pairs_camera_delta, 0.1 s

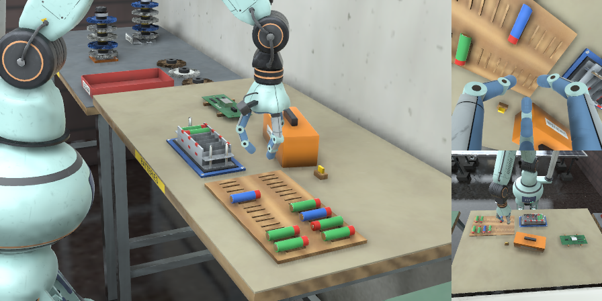R 83 -6 1387, -3 91 40, -41 -38 83, 37, tips 0 -26 147, 23 13 147, -23 13 147. Base. Camera 629, 2 -92 -39

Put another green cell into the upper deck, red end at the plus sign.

position x=+30 y=+17 z=-37 rotation rx=-2.4 ry=+0.5 rz=-1.1 grip=+1 thumb thumb_x=+0 thumb_y=+0 thumb_z=+0 index index_x=+0 index_y=+0 index_z=+0 middle middle_x=-1 middle_y=+0 middle_z=+0
